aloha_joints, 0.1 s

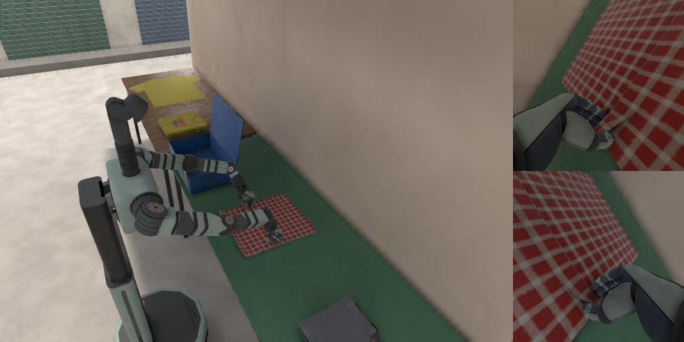R joints 63 11 112 30 48 25 -100, 628 -150 24, -24 -4 -97, 96 15 -24, 26, tips 12 20 104, 18 58 105, 3 59 105, -11 59 102. L joints 63 12 112 33 47 26 -98, 628 148 23, -23 4 -97, -96 13 23, 26, tips 12 -20 105, 18 -59 106, 3 -59 106, -11 -59 102. Torso joints 837. Base. Camera 17 -1151 1330, 37 72 -59, 90 -45 2
[1.096, 0.205, 1.955, 0.568, 0.825, 0.457, -1.718, 0.33, 0.012, -0.020, 0.105, 0.018, -0.059, 0.106, 0.003, -0.059, 0.106, -0.011, -0.059, 0.102, 1.106, 0.193, 1.955, 0.529, 0.834, 0.430, -1.741, 0.32, 0.012, 0.020, 0.104, 0.018, 0.058, 0.105, 0.003, 0.059, 0.105, -0.011, 0.059, 0.102, 0.837, 0.000, 0.000, 0.000]

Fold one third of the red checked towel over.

[1.099, 0.199, 1.952, 0.554, 0.815, 0.451, -1.726, 0.33, 0.013, -0.019, 0.105, 0.018, -0.060, 0.106, 0.003, -0.060, 0.106, -0.011, -0.060, 0.102, 1.101, 0.198, 1.950, 0.541, 0.813, 0.435, -1.733, 0.34, 0.013, 0.020, 0.104, 0.018, 0.059, 0.105, 0.003, 0.060, 0.105, -0.011, 0.060, 0.102, 0.837, 0.000, 0.000, 0.000]
